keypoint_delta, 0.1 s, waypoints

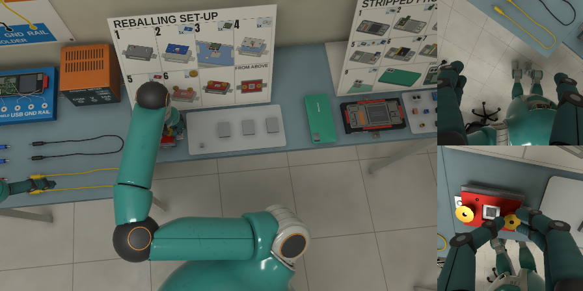R -146 932 316, -1 100 1, 95 0 31, 14, tips 0 -16 145, 12 15 147, -12 16 146. L -415 713 81, 0 100 0, 81 0 58, 126, tips 0 75 145, 12 -74 147, -12 -74 147. Base. Camera 987, 0 96 28, 100 0 0

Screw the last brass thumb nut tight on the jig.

R501500502513500517485500482t500523488i500482492m500483493 L500500500 B500500500
